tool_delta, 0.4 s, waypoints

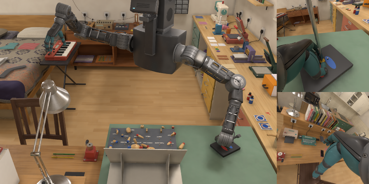R -490 576 1472, 0 100 0, -52 0 -85, 96, tips 15 -12 123, 21 106 124, 4 106 125, -13 107 122. L 561 1168 1239, 42 90 11, 26 -1 -97, 5, tips 18 -32 107, 19 -60 108, 7 -44 64, -10 -42 57. Base. Camera 1186, 0 52 85, 100 0 0

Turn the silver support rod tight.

R500500500 L501497500533500434510t499506500i498492499m500501506r500502505 B500500500
